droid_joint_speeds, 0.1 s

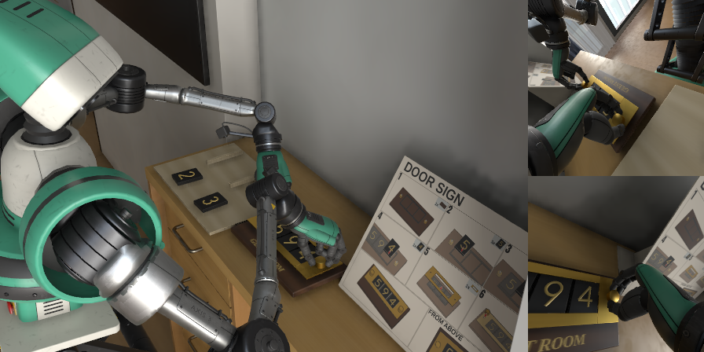R joints 42 30 -48 114 11 -101 71, 501 -118 859, 1 2 -100, 92 -40 1, 17, tips 15 32 124, 24 64 125, 6 64 125, -10 43 56, -22 42 51. L joints 88 37 -94 77 122 -71 -83, 502 99 858, 0 1 -100, 40 91 1, 16, tips 15 -32 124, 24 -63 125, 6 -63 124, -10 -43 56, -22 -42 51. Torso joints 241. Base. Camera -96 -971 1701, 41 75 -52, 86 -50 -4

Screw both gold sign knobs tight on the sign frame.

[0.01, -0.16, -0.02, -0.11, -0.20, -0.24, 0.28, 0.98, 0.000, 0.000, 0.000, 0.000, 0.000, 0.000, 0.000, 0.000, 0.000, 0.000, 0.000, 0.000, 0.000, 0.000, 0.000, -0.02, -0.15, 0.03, -0.21, 0.01, -0.27, -0.34, 0.98, 0.000, 0.000, 0.000, 0.000, 0.000, 0.000, 0.000, 0.000, 0.000, 0.000, 0.000, 0.000, 0.000, 0.000, 0.000, 0.001, 0.000, 0.000, 0.00]
